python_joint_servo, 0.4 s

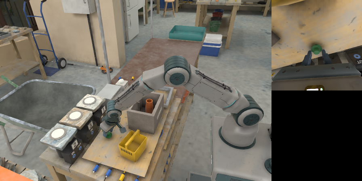R joints -17 50 -9 85 -11 28 44, 714 81 49, 34 -14 -93, 39 92 0, 36. Torso joints 529. Base. Camera 303 783 867, 26 -78 -57, -96 -28 -6
arm.servo_j([-0.295, 0.873, -0.158, 1.485, -0.195, 0.485, 0.768])
arm.gripper.move(0.036)
torso.move(0.529)
base.move(0.000, 0.000, 0.000)

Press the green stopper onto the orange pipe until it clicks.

arm.servo_j([-0.294, 0.879, -0.159, 1.486, -0.195, 0.477, 0.768])
